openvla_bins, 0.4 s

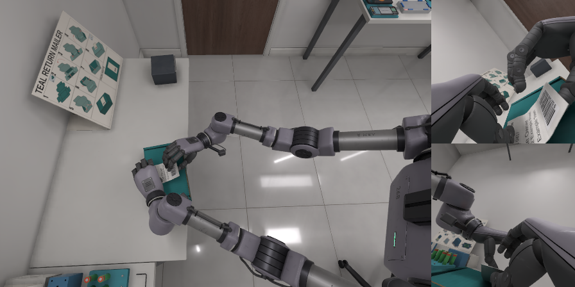R -152 89 779, -61 78 12, -49 -26 -83, 33, tips 15 23 124, 23 70 125, 5 70 125, -13 71 121, -33 71 110. L -236 96 796, -30 -14 94, 36 90 25, 28, tips 15 -27 122, 22 -69 125, 5 -69 125, -13 -70 121, -33 -70 109. Base. Camera 1667, 3 -40 -91

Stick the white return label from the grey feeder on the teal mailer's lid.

139 127 129 128 128 128 87 128 128 128 128 128 128 128 128 128 128 128 128 128 128 128 128 128 128 128 128 128 136 128 127 129 128 128 128 128 128 128 128 128 128 128 128 128 128 128 128
